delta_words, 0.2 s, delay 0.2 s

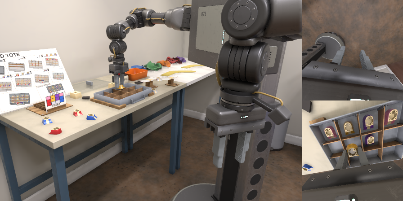R -174 338 1221, 0 100 0, 58 0 81, 31. L 170 274 410, 0 100 0, -95 0 -32, 46. Base. Camera 425, 0 33 94, 100 -1 0

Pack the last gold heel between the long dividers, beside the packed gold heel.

R right 1 down 9 tipaway 0 close 6 L right 0 B500500500
